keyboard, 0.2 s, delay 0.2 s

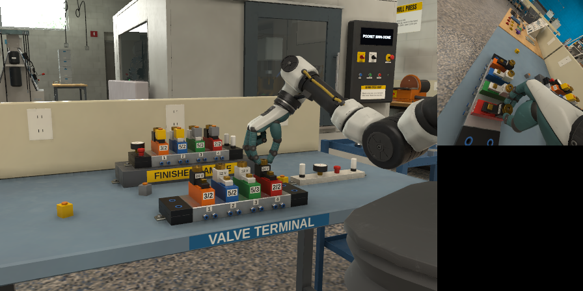R 115 210 1001, 0 100 0, -99 0 -15, 17, tips 13 31 124, 24 62 125, 6 63 125, -10 41 57, -21 41 52. Base. Camera 323, 0 17 99, 100 0 0

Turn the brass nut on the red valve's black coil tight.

> s1 e23 x15
